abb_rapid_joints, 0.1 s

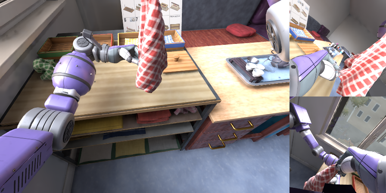R joints 129 13 -42 54 106 -105 -42, 550 -14 377, -10 16 -98, -14 97 17, 0, tips 15 56 121, 23 58 127, 3 46 122, -13 47 122. L joints 83 10 -14 59 98 -91 9, 569 2 168, -66 -73 -21, -74 67 0, 0, tips 13 -49 122, 23 -50 126, 3 -48 127, -13 -47 122. Torso joints 298. Base. Head 0 50. Camera 196 0 435, 64 0 -77, 0 -100 0
T_ROB_R: MoveAbsJ [129.0,12.8,-41.7,54.4,105.8,-105.4,-42.0], vmax, fine, tool0;
T_ROB_R: g_MoveTo 0.0;
T_ROB_R: Set_thumb [14.8,55.6,121.0];
T_ROB_R: Set_index [23.3,57.6,127.2];
T_ROB_R: Set_middle [2.8,46.1,122.3];
T_ROB_R: Set_ring [-12.9,46.9,121.7];
T_ROB_L: MoveAbsJ [83.2,10.0,-13.6,59.5,97.6,-90.6,8.8], vmax, fine, tool0;
T_ROB_L: g_MoveTo 0.0;
T_ROB_L: Set_thumb [13.2,-48.5,121.9];
T_ROB_L: Set_index [22.7,-50.4,125.7];
T_ROB_L: Set_middle [3.3,-48.3,126.5];
T_ROB_L: Set_ring [-12.7,-46.8,121.7];
Set_torso [298.4];
Set_base [0.0,0.0,0.0];
Set_head [0.1,50.0];

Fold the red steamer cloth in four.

T_ROB_R: MoveAbsJ [129.1,12.8,-41.7,54.3,105.9,-105.5,-42.0], vmax, fine, tool0;
T_ROB_R: Set_thumb [20.6,85.9,100.3];
T_ROB_R: Set_index [18.6,26.7,111.8];
T_ROB_R: Set_middle [4.9,40.5,118.7];
T_ROB_R: Set_ring [-12.9,47.7,121.6];
T_ROB_L: MoveAbsJ [83.1,10.0,-13.6,59.6,97.5,-90.5,8.8], vmax, fine, tool0;
T_ROB_L: Set_thumb [21.2,-82.2,100.1];
T_ROB_L: Set_index [17.7,-23.9,111.4];
T_ROB_L: Set_middle [5.9,-34.4,118.1];
T_ROB_L: Set_ring [-12.7,-47.5,121.7];
Set_base [5.7,29.7,-3.8];
